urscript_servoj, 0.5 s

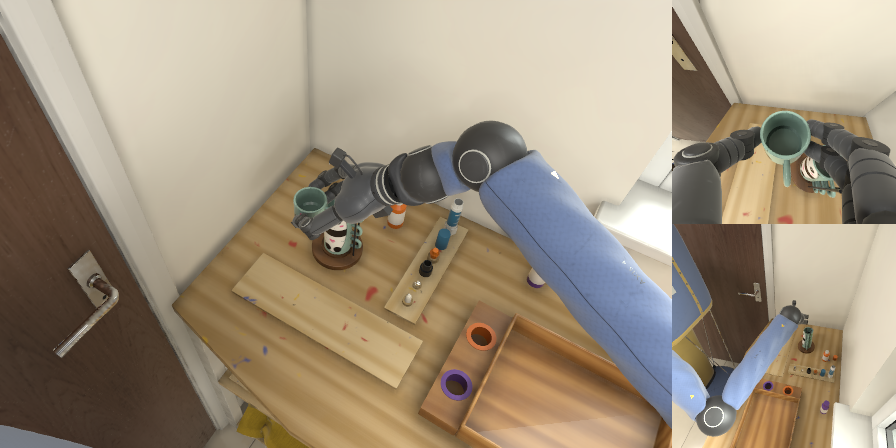R joints 66 19 -71 106 -63 -4 157, 629 267 235, -12 70 -70, 98 18 0, 50, tips 0 -37 177, 15 36 178, -15 37 178. Torso joints 789. Camera 187 -120 971, 48 36 -80, 62 -78 2
servoj([1.1500, 0.3280, -1.2369, 1.8508, -1.1028, -0.0724, 2.7338])
rq_move(171)
set_thumb([0.000, -0.037, 0.177])
set_index([0.015, 0.036, 0.178])
set_middle([-0.015, 0.037, 0.178])
set_torso([0.789])

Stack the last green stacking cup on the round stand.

servoj([1.2169, 0.2524, -1.2376, 1.6509, -1.1106, 0.0094, 2.6539])
rq_move(196)
set_thumb([0.000, -0.021, 0.173])
set_index([0.015, 0.024, 0.175])
set_middle([-0.015, 0.024, 0.175])
set_torso([0.788])
